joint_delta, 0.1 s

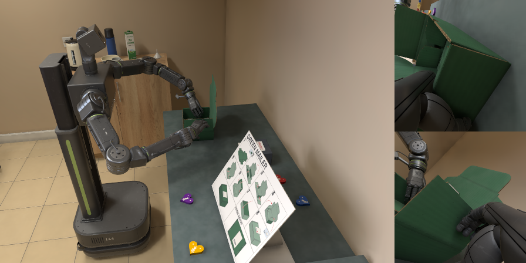R joints 41 62 -48 101 126 -29 -60, 552 -183 856, 35 51 -78, 44 65 62, 50, tips 12 8 105, 18 70 106, 4 71 105, -10 71 102, -23 73 92. L joints 79 44 -94 92 97 -37 -62, 577 109 781, 44 -2 -90, 5 100 1, 5, tips 10 -30 103, 18 -47 104, 4 -48 104, -10 -48 102, -23 -50 92. Torso joints 595. Base. Camera 407 -1462 1662, 9 84 -53, 99 -12 -3

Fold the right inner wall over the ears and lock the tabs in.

R517464457523449568542501t500500500i500501500r500500500l500500500 L497498500496502500496495t503488496i500505499m500503499r499501500l500500500 B500500500
